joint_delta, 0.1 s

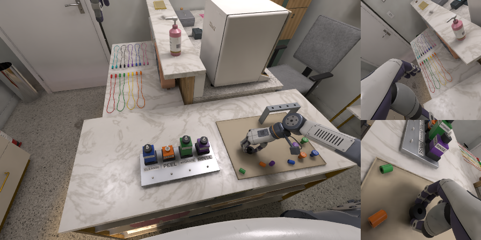R joints 8 70 -33 87 110 -53 -82, 414 -412 23, 0 -1 -100, 35 94 -1, 28, tips 15 24 124, 24 68 125, 6 67 125, -10 40 66, -21 39 59. L joints 106 21 -65 78 66 -102 51, 620 81 560, 0 0 -100, -100 0 0, 96, tips 15 12 123, 21 -106 124, 4 -106 125, -13 -107 122, -28 -104 102. Torso joints 802. Base. Camera 125 -15 688, 62 -13 -77, -20 -98 0

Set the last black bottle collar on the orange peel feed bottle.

R500503501503501500502484t502519495i499492498m500494497r500500498l501500497 B500500500
